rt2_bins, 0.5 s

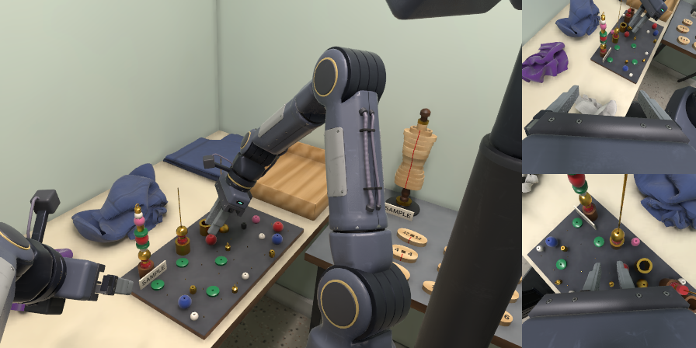R 444 -403 879, 39 32 -86, 64 -77 0, 29. L 442 -32 1028, 18 -63 -76, -96 -27 0, 110. Camera 35 284 1489, 33 -80 -51, -91 -40 3

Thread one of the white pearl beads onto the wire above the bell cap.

0 51 152 115 127 129 129 189 128 128 128 128 128 128 0
